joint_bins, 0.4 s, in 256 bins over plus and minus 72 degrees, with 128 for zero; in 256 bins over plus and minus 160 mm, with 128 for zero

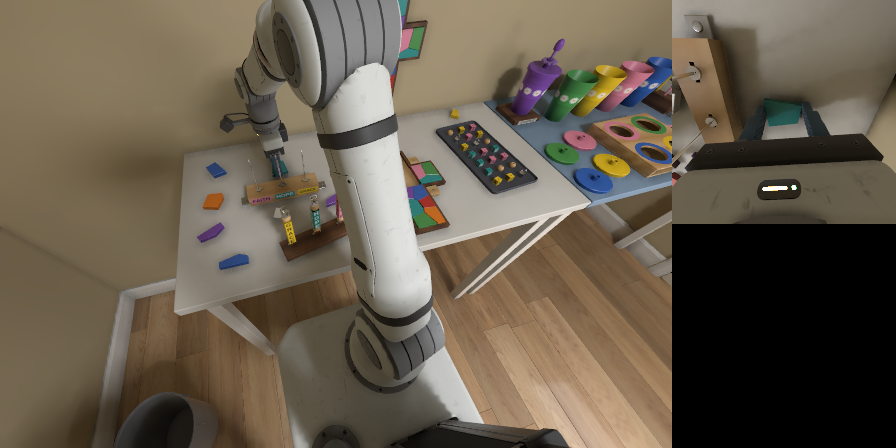R joints -13 24 101 0 55 -81, 571 118 20, 0 0 -100, 100 7 0, 51. Torso joints 307. Camera -8 128 527, 54 -18 -82, -31 -95 0

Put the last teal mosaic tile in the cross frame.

130 126 127 128 131 131 105 128
